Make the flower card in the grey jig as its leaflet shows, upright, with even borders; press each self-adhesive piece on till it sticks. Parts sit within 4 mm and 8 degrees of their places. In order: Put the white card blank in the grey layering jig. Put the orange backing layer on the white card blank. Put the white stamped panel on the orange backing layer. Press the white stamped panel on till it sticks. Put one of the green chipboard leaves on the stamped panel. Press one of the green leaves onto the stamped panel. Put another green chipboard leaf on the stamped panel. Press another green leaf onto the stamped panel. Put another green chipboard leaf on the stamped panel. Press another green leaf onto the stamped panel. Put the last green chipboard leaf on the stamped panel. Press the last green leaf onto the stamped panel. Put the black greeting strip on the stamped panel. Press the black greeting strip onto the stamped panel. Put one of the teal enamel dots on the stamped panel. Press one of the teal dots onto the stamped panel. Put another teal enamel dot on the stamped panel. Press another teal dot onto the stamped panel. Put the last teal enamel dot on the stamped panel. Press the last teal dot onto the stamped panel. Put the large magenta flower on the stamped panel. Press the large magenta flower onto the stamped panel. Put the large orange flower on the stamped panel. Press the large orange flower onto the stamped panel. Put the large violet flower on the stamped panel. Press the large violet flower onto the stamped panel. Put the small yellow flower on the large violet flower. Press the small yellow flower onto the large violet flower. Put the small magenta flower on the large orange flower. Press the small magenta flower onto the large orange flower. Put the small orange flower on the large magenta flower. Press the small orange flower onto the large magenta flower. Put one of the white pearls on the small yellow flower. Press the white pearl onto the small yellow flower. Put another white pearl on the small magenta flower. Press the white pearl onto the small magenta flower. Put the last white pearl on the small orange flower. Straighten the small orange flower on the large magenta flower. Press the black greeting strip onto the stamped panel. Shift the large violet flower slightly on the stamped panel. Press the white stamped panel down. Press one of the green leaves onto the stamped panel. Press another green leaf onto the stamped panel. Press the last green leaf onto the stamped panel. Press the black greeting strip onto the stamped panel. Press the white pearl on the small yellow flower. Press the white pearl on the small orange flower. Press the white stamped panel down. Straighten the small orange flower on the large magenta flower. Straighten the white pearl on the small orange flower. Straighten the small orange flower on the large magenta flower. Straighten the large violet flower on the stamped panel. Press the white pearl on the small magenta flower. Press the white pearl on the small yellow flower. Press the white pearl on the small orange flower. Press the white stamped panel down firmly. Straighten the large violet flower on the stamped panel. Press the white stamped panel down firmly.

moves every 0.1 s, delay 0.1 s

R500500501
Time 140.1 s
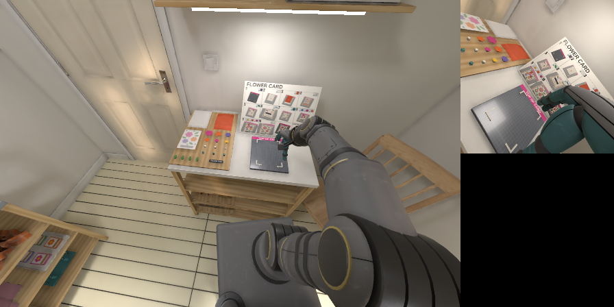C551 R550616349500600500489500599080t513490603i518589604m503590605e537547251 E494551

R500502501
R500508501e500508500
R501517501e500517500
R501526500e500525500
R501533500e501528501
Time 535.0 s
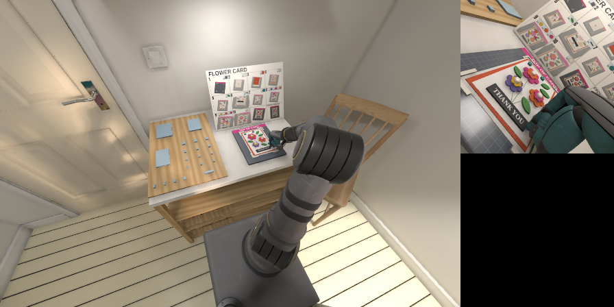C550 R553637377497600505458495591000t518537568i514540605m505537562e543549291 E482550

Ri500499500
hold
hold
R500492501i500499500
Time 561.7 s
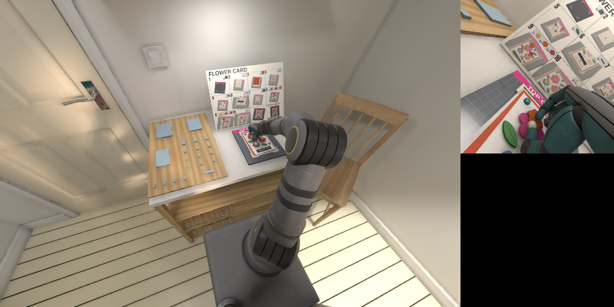C550 R531639394495599513464486592007t515525590i515554592m506537562e542553300 E482550

hold
hold
hold
hold
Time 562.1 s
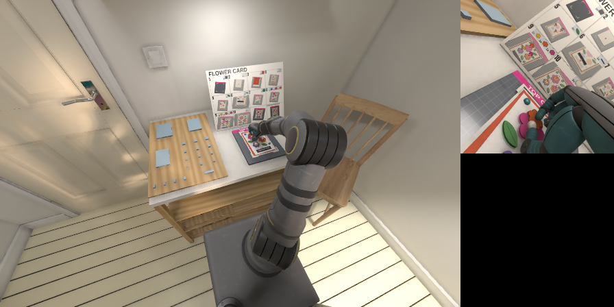C550 R531639394495599513464486592007t515525590i515554592m506537562e542553300 E482550

hold
hold
hold
hold
hold
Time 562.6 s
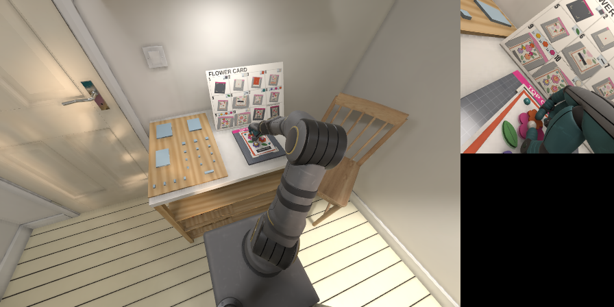C550 R531639394495599513464486592007t515525590i515554592m506537562e542553300 E482550

hold
hold
hold
hold
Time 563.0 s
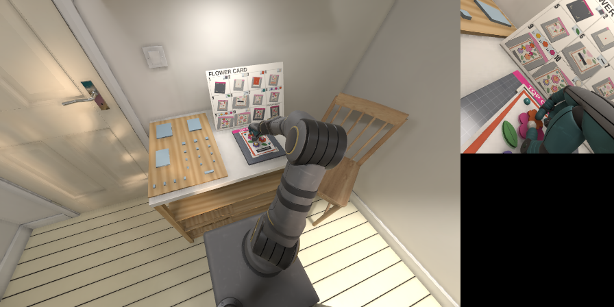C550 R531639394495599513464486592007t515525590i515554592m506537562e542553300 E482550

hold
hold
hold
hold
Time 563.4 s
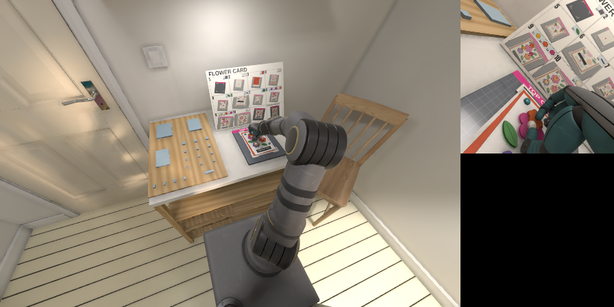C550 R531639394495599513464486592007t515525590i515554592m506537562e542553300 E482550

hold
hold
hold
hold
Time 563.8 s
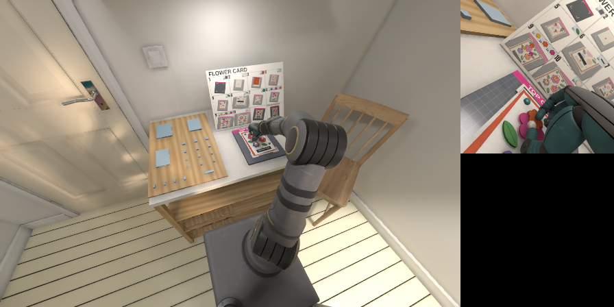C550 R531639394495599513464486592007t515525590i515554592m506537562e542553300 E482550

hold
hold
hold
hold
hold
